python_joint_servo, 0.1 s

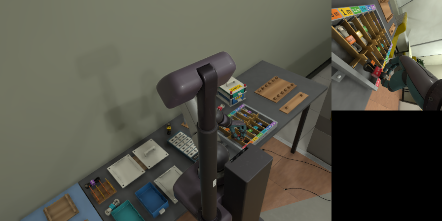R joints 19 67 -34 106 -59 18 106, 238 -409 100, -46 -2 -89, -2 -100 3, 22, tips 15 28 124, 24 66 125, 6 66 126, -11 43 56, -22 41 51. Torso joints 826. Base. Camera -395 486 1298, 63 -41 -66, -63 -77 -12
arm.servo_j([0.331, 1.161, -0.600, 1.857, -1.030, 0.312, 1.848])
arm.gripper.move(0.022)
arm.move_thumb(0.015, 0.028, 0.124)
arm.move_index(0.024, 0.066, 0.125)
arm.move_middle(0.006, 0.066, 0.126)
arm.move_ring(-0.011, 0.043, 0.056)
arm.move_little(-0.022, 0.041, 0.051)
torso.move(0.826)
base.move(0.000, 0.000, 0.000)

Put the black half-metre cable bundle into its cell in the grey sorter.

arm.servo_j([0.330, 1.202, -0.600, 1.839, -1.045, 0.284, 1.847])
arm.gripper.move(0.008)
arm.move_thumb(0.018, 0.057, 0.114)
arm.move_index(0.022, 0.052, 0.121)
arm.move_middle(0.005, 0.051, 0.120)
arm.move_ring(-0.010, 0.043, 0.056)
